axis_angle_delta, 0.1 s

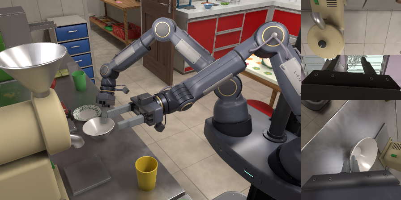R 507 -471 894, 37 44 -82, 53 62 58, 5. L 582 -120 1150, 100 1 0, -1 100 9, 65. Camera 778 409 1553, -43 -74 -52, -86 51 -1

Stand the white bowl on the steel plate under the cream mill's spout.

right position: -0.1 -0.1 0.7; rotation: -0.75 0.66 -0.01 0.5; gripper: 0.0
left position: 0.0 -0.1 0.0; rotation: 0.17 0.17 0.97 0.1
